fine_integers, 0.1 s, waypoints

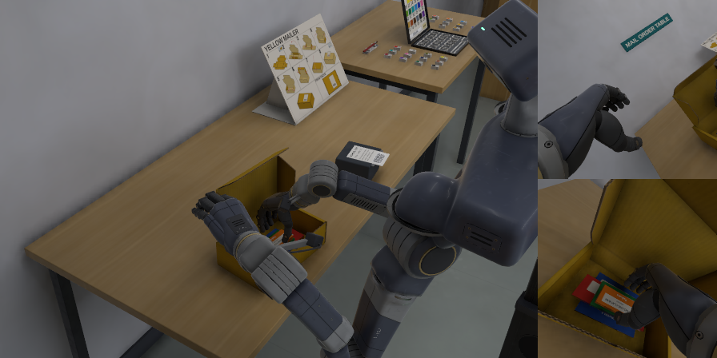R 533 48 76, 1 7 -100, 100 1 1, 52, tips 15 13 124, 21 80 126, 4 80 125, -13 81 122, -28 83 109. L 428 333 327, 67 -22 -71, -67 22 -71, 68, tips 15 -5 124, 21 -88 125, 4 -88 125, -13 -88 122, -28 -91 109. Base. Camera -209 944 1040, 53 -63 -57, -76 -65 1
53304,4786,7632,-21853,-22012,-912,5236,1512,1295,12423,2089,8038,12572,424,8024,12531,-1252,8065,12195,-2776,8297,10923,42823,33251,32672,-14997,20572,-8523,6765,1475,-503,12421,2117,-8766,12545,377,-8771,12515,-1263,-8826,12160,-2751,-9066,10873,0,0,0

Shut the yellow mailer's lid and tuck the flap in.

49533,4784,12331,-21854,-22011,-893,5245,1540,1319,12425,2085,8045,12569,429,8058,12529,-1249,8085,12197,-2776,8303,10920,42810,33263,32671,-14995,20574,-8517,6802,1487,-451,12424,2113,-8783,12545,385,-8762,12518,-1259,-8843,12160,-2746,-9070,10893,-27,17,0
